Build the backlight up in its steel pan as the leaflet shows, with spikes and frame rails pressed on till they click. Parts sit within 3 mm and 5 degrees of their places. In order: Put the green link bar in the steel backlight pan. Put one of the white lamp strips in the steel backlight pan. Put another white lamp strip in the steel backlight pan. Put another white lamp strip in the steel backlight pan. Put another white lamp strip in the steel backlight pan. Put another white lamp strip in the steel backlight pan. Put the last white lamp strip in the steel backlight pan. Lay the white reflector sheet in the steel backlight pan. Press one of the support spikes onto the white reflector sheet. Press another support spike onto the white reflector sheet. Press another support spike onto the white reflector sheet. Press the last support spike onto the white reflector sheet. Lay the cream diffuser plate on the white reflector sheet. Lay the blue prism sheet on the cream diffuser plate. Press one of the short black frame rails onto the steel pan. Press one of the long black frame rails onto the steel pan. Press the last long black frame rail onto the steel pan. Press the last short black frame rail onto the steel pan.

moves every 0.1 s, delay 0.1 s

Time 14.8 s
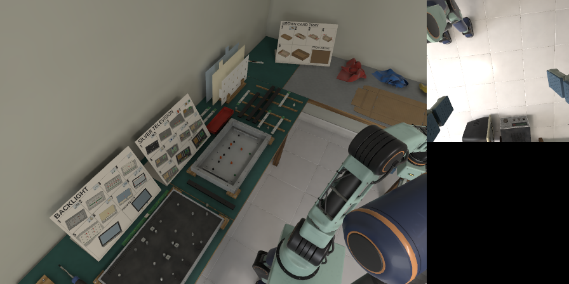C550 R664729383500600500540500592138e592626345

hold
R500497500
R500490500e500491500
R500483500e500482500
R500480500e500478500
R500483500e501481501
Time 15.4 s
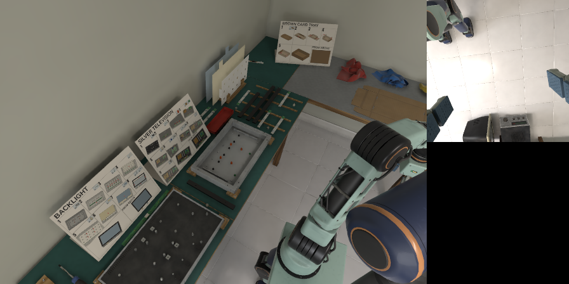C550 R664723383500600500540500592138e592622345

R500489500e501488501
hold
hold
hold
hold
R484503502499497501500
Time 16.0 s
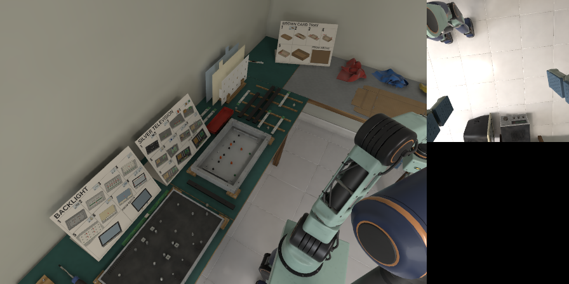C550 R664720383500600500540500592138e592617345

R467508505498494503460
R451512507497492504460
R443514508497491505460
R439515508497489506460
R438515507497489506460
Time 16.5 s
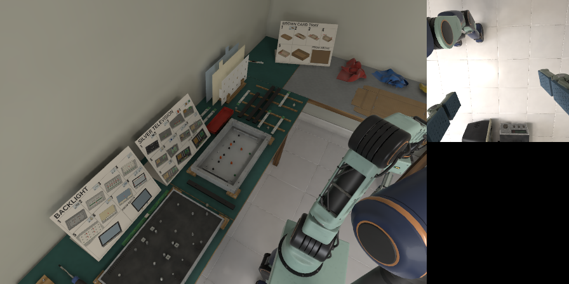C550 R645724385495600496529505595114e585614341

R437516507497489507460
R436516507497489507460
R438515508498489507460
R438515507498489507468
R438515506498489507500
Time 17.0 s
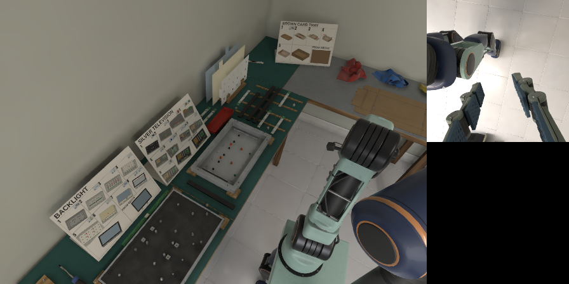C550 R611733389486598489507513599041e579613338

R438515506498489506500
R437515506499489506500
R437515506499489506500
R438515506499489506500
R437515506499489505500
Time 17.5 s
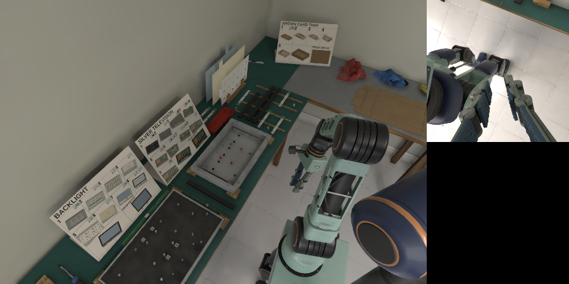C550 R577741391480596481485516598024e575614342

R437515505500489504500
R438515504500490504500
R437515505500490504500e490508525
R437515505500490503500
R437515504501490503500
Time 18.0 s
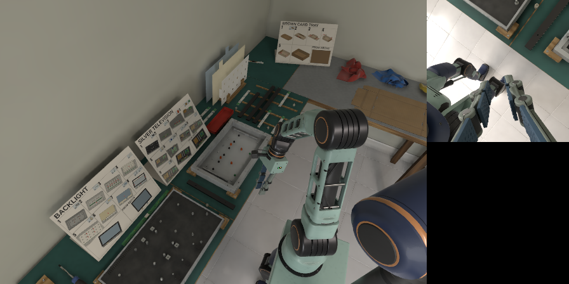C550 R543750393479594475464517592024e569617354

R437515504501490502500
R437515504502490501500
R436516504502490501500
R437516503503491500500
R437516503503491500500
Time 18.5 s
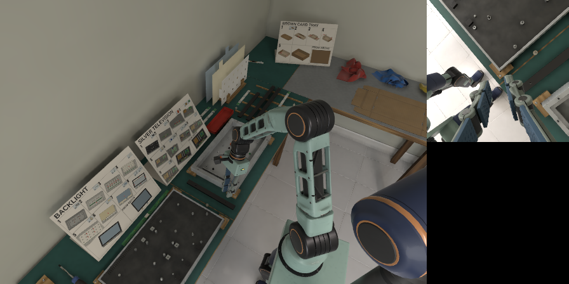C550 R509758394483594472446515583024e555625368

R438516502503491499500
R437516502504491499500
R437516501505492499500
R439516500506492498500
R437517500506491498500
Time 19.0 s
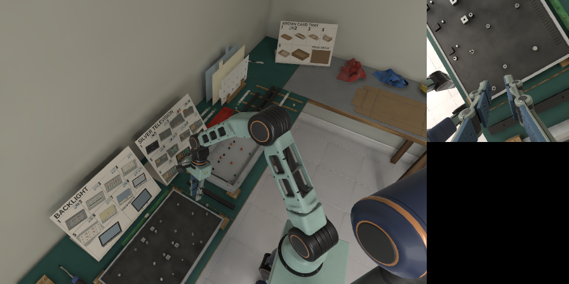C550 R475767394491596474433513573024e533638375

R437518501507491498500
R438518500508492498500
R438519499508492498500
R439523499508491498500
R443527499509491499500
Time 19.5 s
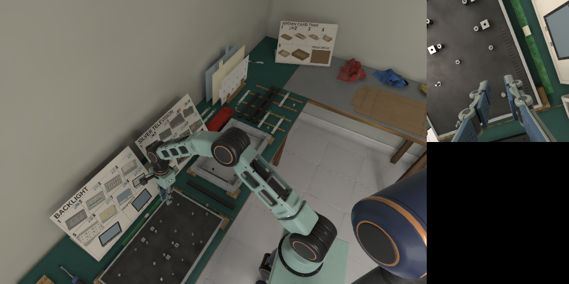C550 R441776393500599485422509562024e507659371

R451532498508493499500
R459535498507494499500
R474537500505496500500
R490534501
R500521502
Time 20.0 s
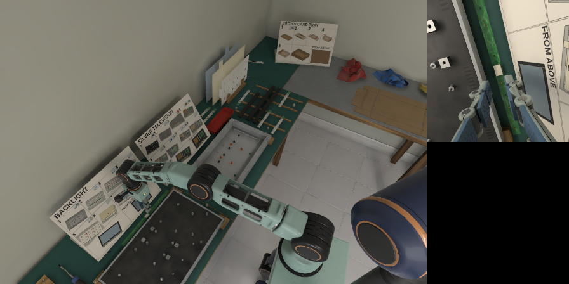C550 R417794391505600497415506553024e490693362

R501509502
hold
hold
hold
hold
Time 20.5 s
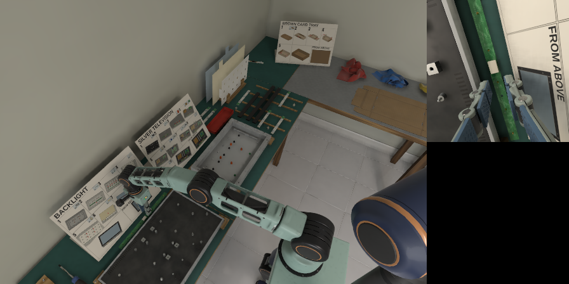C550 R417799391504600497415505553024e490697362

hold
R495499495
R490498487
R485498478
R482498473501499500500
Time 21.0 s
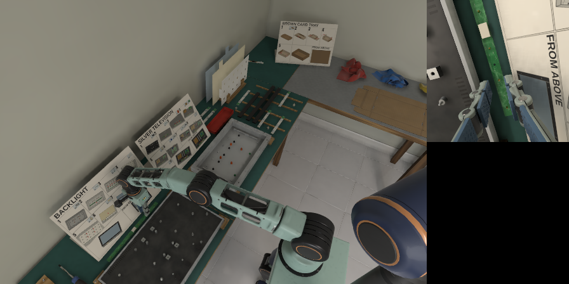C550 R415799389504600497415505553024e489698361

R483498476
R488499483
R494500492
hold
hold
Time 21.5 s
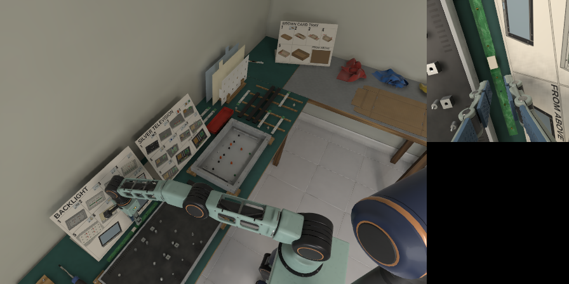C550 R408798378504600498415504552024e486705354

hold
R500491500
R499484499
R495486490502500504500
R493496479503500507500
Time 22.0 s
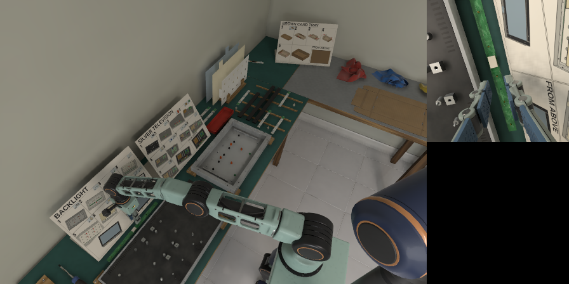C550 R407794378503600499415503552024e486702354

R495503480503500506500
R498513491
R499514499
hold
R499500500
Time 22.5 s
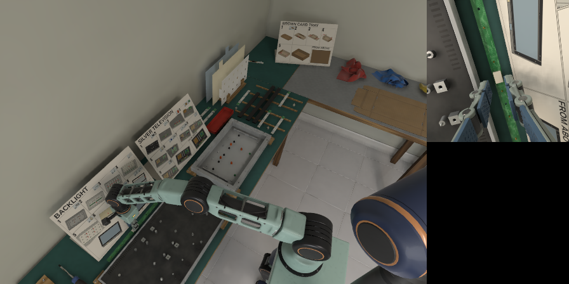C550 R406798371497600502415496552024e486691351

hold
hold
hold
R500508500
R499516499500499500500
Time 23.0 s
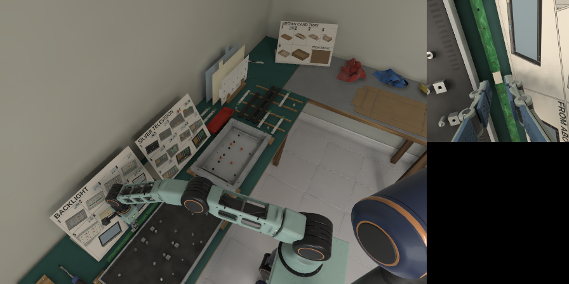C550 R405798371496600502415496552024e486691351

R499518499
R499514500
R500510500
R500507500
R500504500
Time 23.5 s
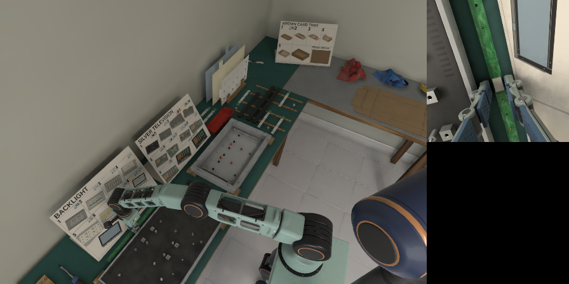C550 R405806371496600502414496552024e485698351

R499502500
hold
R500500500
hold
R500500500500500500476
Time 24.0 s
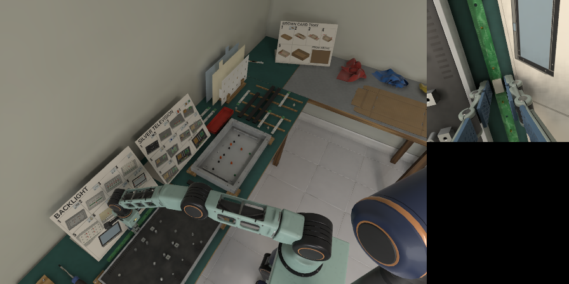C550 R405807371496600502414496552024e485700351

hold
hold
hold
hold
hold
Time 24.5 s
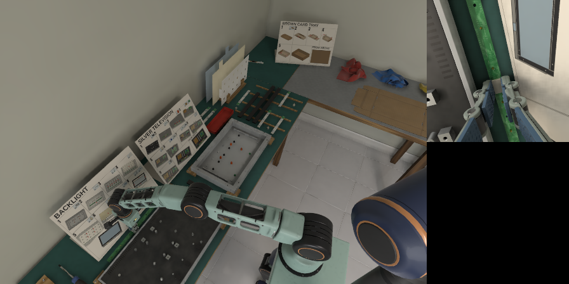C550 R405807371496600502414496552013e485700351

hold
hold
R501486500
R502471501
R509457506
R518455513499500498500
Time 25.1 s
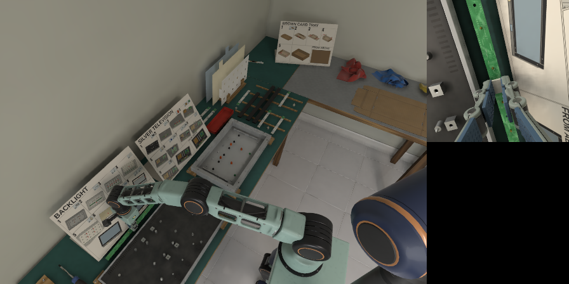C550 R406798371496600502414495551013e486693351

R531464526497499497500
R543480536496499496500
R549491542496499496500
R549495542497499497500
R550498542497499497500e522483524
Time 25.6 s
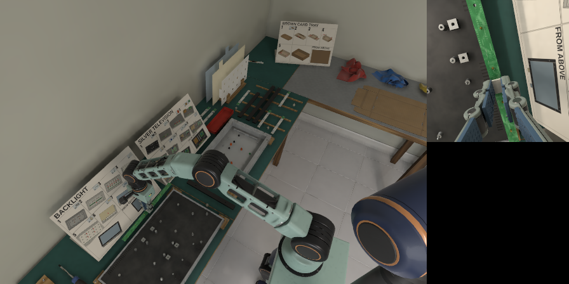C550 R426785388500600497413501550013e495672362

R550499542498500497500e522486523
R550499541498500497500e524488525
R550499540498500498500e525489524
R551500540
R550501539499500499500
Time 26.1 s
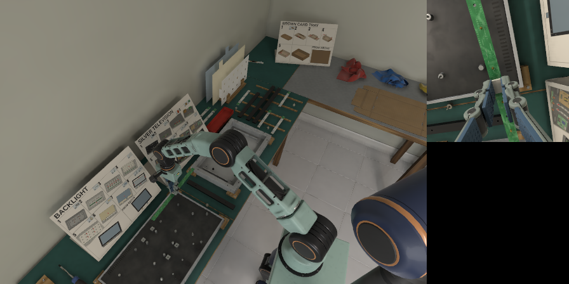C550 R453784411503600493413506550013e509663376

R551500538499500499500
R552500538
R552500538500501500500
R551500537
R552500537501501501500
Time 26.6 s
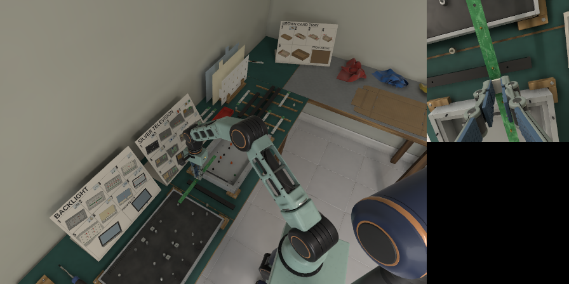C550 R481784432504600492414507550013e524659388

R552500537
R554500537502501501500
R553501536502501501500
R554501535502501501500
R554502534503501502500
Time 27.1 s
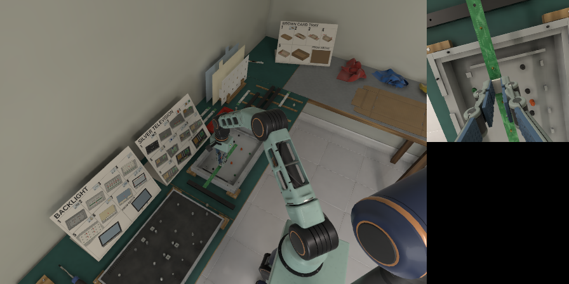C550 R509785453501600495414503551013e541659397

R554505535504501502500
R554508534504501502500
R549516531503501502500
R544524527503501501500
R526529516
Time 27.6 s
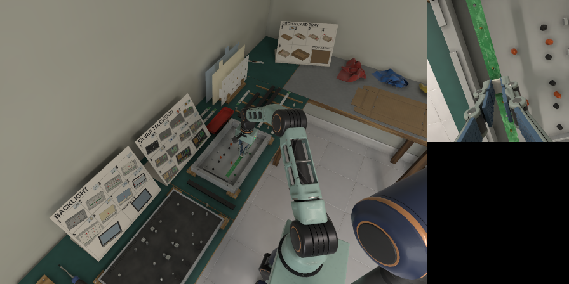C550 R537790471497600500415497553013e559664404

R508527506502500500500
R499519501
R499509500
R500503499
hold
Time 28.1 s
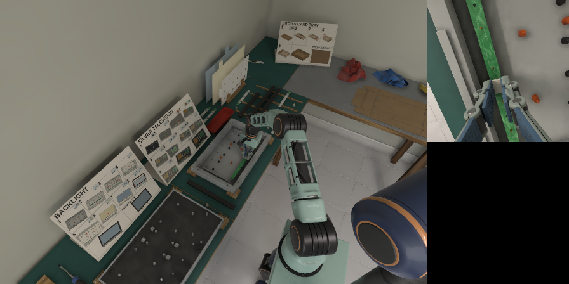C550 R542800474497600502415496553013e563673408

hold
R499500500
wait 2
R501505499
R501509498
R501509499
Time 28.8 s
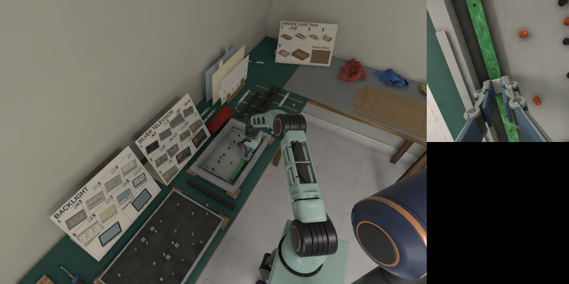C550 R542802473497600502415496553013e563673408

R500507500
R500509500
R500511500
R500513500
R500515500
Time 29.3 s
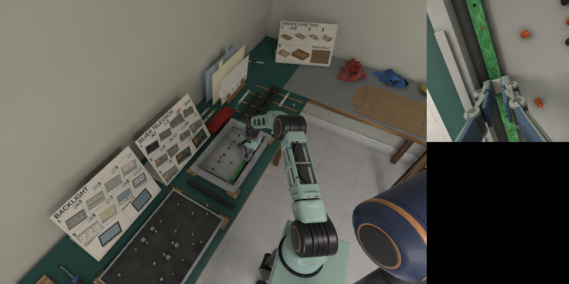C550 R542803473496600502415496553013e563675409

hold
hold
R500509500
R500503500
R500501500
R500499500
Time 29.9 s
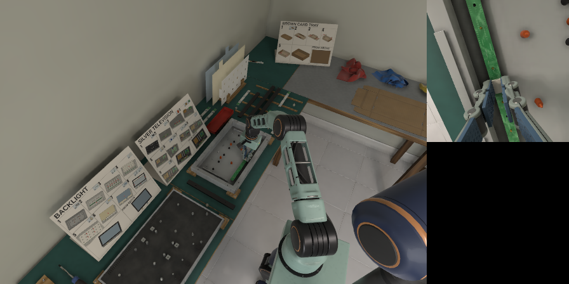C550 R542803473496600502415496553013e563674409

hold
hold
R500499500
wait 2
R497498499
R494498498
R495501499
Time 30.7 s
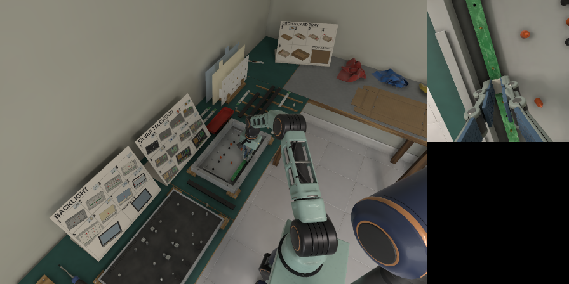C550 R541802473497600502415496553013e563674409

R498505500
R500506500
R500505500
R499506500
R499506500
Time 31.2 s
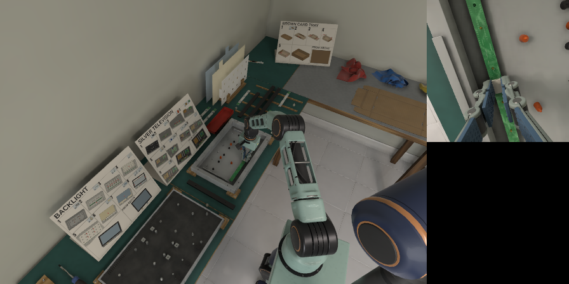C550 R540804473497600502415496553013e562675409

hold
hold
R499498500
R499493500
R499490500
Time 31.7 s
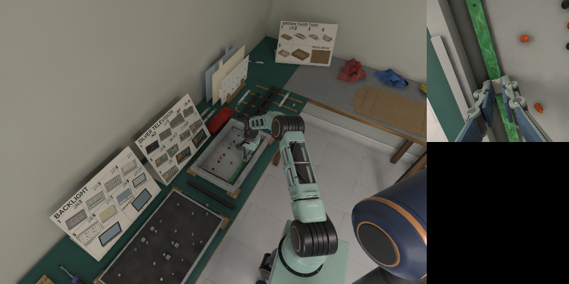C550 R540804473497600502415496553013e562675409

R499492500
hold
hold
hold
R501503501
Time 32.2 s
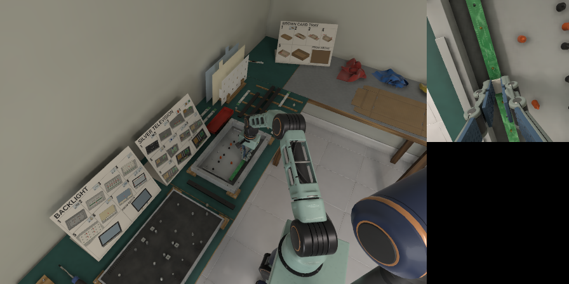C550 R540801473497600502415496553013e562673408

R502506501
R502507501
R501505500
R500505500
R500507500
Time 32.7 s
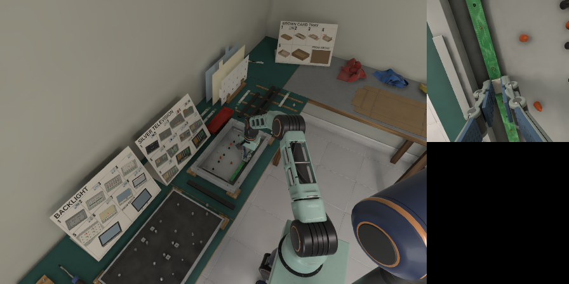C550 R540804473497600502415496553013e562675409

hold
hold
R500497501
R500491501e496492497
R501489500
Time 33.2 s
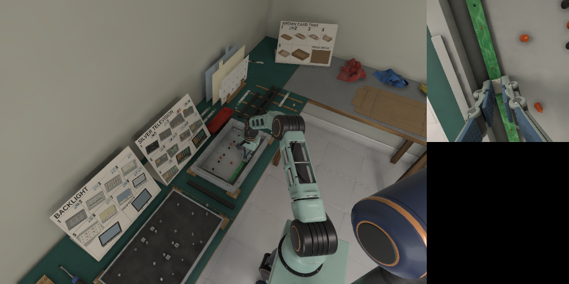C550 R540803473496600502415496553013e562675409

R501492500
R500497500
hold
hold
R499504499
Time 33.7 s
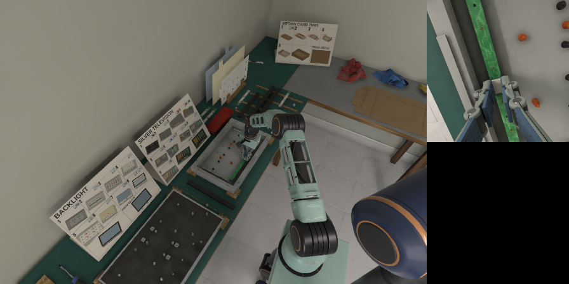C550 R541801473497600502415496553013e561672408

R499508499
R499508499
R499505500
R499505499
R500505499499500500500
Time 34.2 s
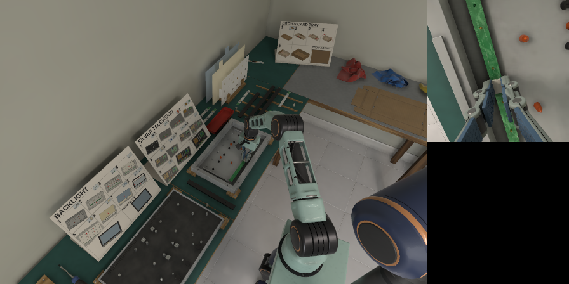C550 R540804473497600502415496553013e561674409

hold
R500503499
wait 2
R500503499500500500510
R500503499500500500507
hold
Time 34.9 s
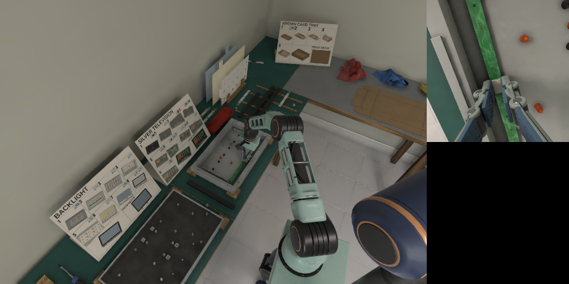C550 R540804473497600502415496553017e561675409

hold
hold
hold
R500489500
R501477499
R506466498500498500500
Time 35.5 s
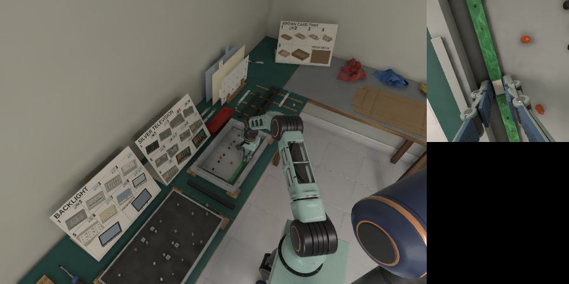C550 R540804472497600502415497553020e561674408

R511464496499496499504
R516476495499495499500
R517492493499495499500
R513500495499496499500
hold
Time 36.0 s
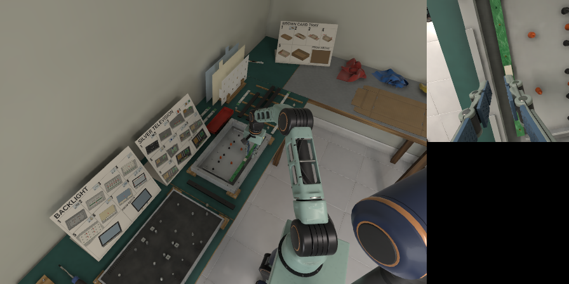C550 R546790470498600501412498547024e565663404

hold
hold
hold
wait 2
B500498500
B501495499
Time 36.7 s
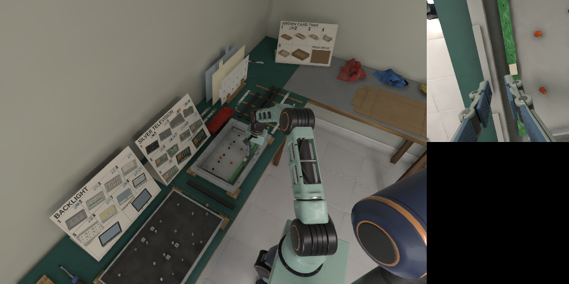C550 R548790470499600501411498546024e566663404

B502492499
B502490498
B502488498
B503485498
B504483498
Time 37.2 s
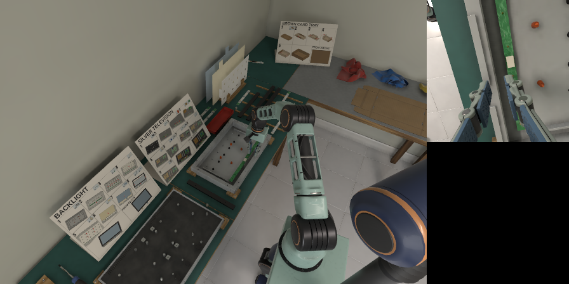C550 R549790474499600501411498546024e567663409

B504481497
B504479496
B504476496
B505474496
B505473496
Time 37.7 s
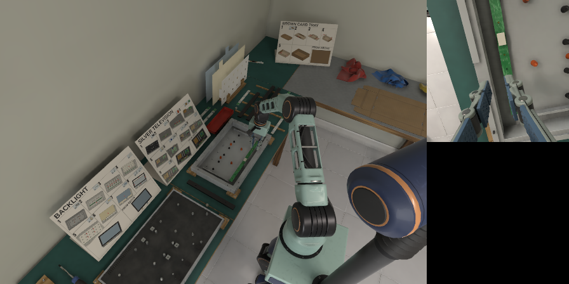C550 R554790485499600501412498547024e571663420

B506471496
B506469495
B506467495
B506466495
B507465495
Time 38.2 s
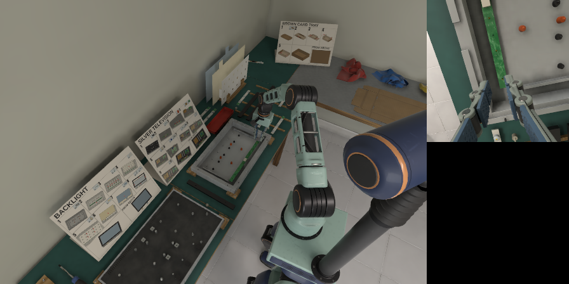C550 R560790502499600501413498549024e576663436

B507463494
B507462494
B507462494
B508462494
B508461494
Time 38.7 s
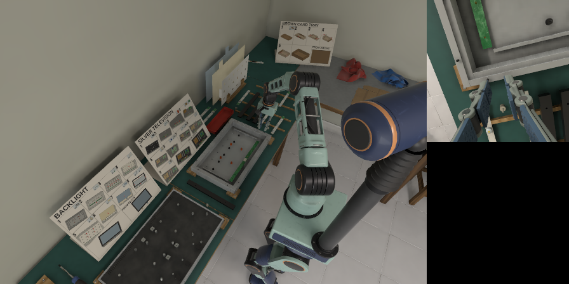C550 R569790522499600501414498551024e583663456

B508460494
B507460494
B507460494
B508460494
B508460494
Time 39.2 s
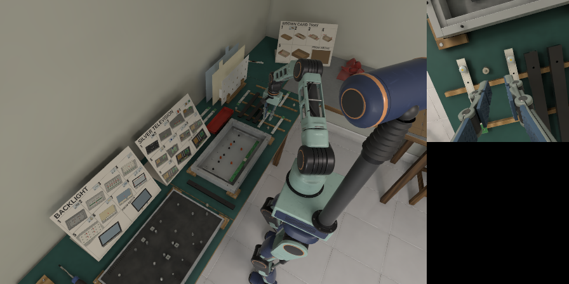C550 R579790544499600501415498553024e591663478

B508461493
B507461493
B507462494
B507463495
B507465495
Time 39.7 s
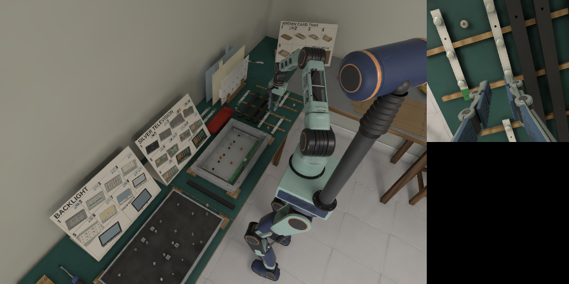C550 R589790565499600501416498555024e600663499

B507466495
B506467495
B506468495
B506470495
B506471495
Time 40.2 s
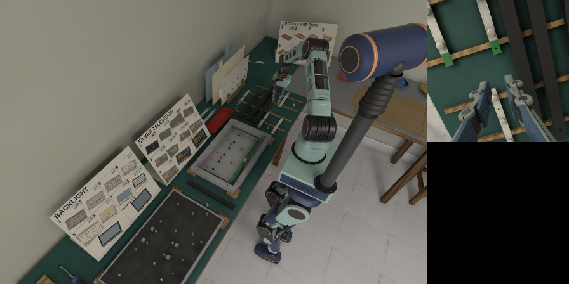C550 R598790583499600501417498556024e608663516

B505473496
B505475496
B504477497
B504479497
B503482497
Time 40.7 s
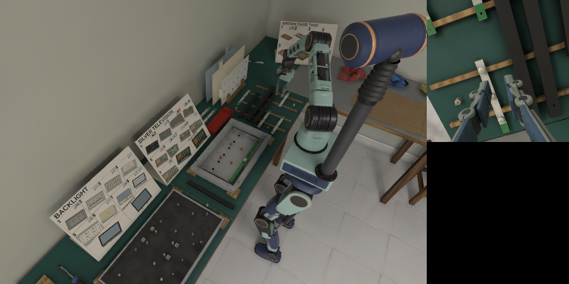C550 R605790597499600501418498558024e614663530

B503484497
B503486498
B503489498
B502492499
B501494499
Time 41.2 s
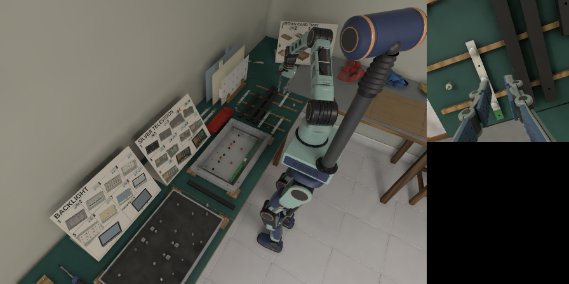C550 R610790606499600501419498558024e618663538

B500496499
hold
hold
hold
hold
